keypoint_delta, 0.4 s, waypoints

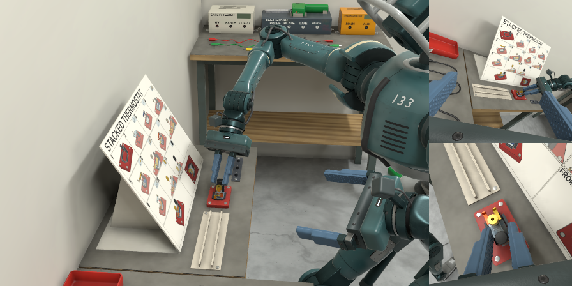R -1 708 1164, -24 77 -60, -93 0 37, 21. L 160 485 718, -78 23 58, 48 -37 79, 110. Base. Camera 754, -1 46 89, 100 2 0

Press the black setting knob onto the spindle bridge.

R505475510512500495488500505 L501502500500497501499497501 B500500500
